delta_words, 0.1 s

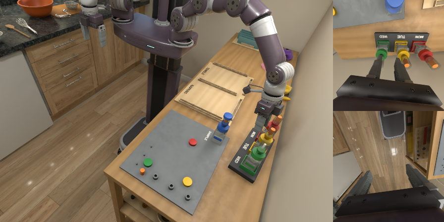R -292 444 899, 0 100 0, 85 0 -52, 94. L 430 544 519, 12 98 -13, 75 0 66, 35. Base. Camera 1641, 7 69 72, 99 -10 0

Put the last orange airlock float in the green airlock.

R right 0 L left 64 down 15 near 16 cw 2 B500500500
